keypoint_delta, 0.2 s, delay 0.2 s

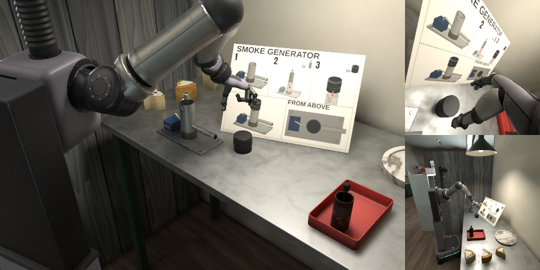R 79 560 1072, 0 100 0, 97 0 23, 73, tips 12 -3 105, 20 82 106, 5 83 105, -9 34 55. Base. Camera 1563, -3 52 85, 100 5 0

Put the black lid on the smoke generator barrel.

R515547493504500474495501525t500500500i500500500m500500501r500500500 B500500500
